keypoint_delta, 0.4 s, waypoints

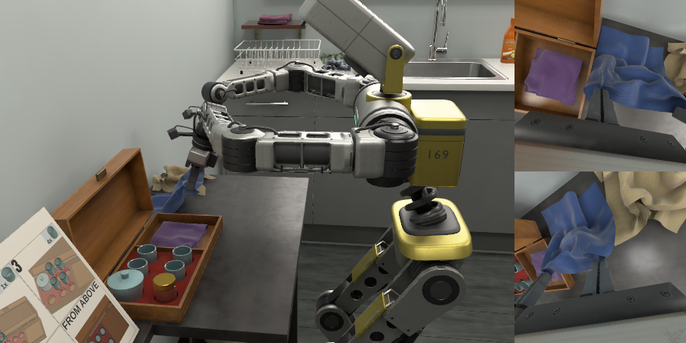R -170 559 1430, -18 95 -24, 26 28 92, 2. L -193 564 1280, -34 94 5, 13 0 99, 2. Base. Camera 1452, -1 38 92, 100 3 0

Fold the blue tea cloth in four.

R519446488496503512493499505 L512440488510503498510503507 B500500500
